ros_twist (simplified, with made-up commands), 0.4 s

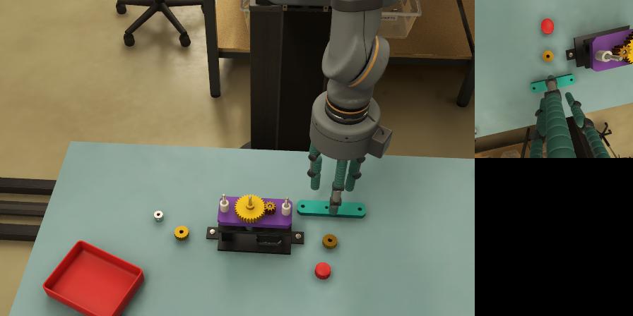R 531 53 48, 0 0 -100, 51 -86 0, 53. Base. Camera 1155 -46 857, -65 -7 -76, -8 100 -2

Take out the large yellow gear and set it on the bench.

twist: {linear: {x: 0.042, y: -0.079, z: 0.199}, angular: {x: 0.00, y: 0.01, z: 0.06}}
gripper: {position: 0.056}
cmd_vel: {linear: {x: 0.000, y: 0.000}, angular: {z: 0.000}}
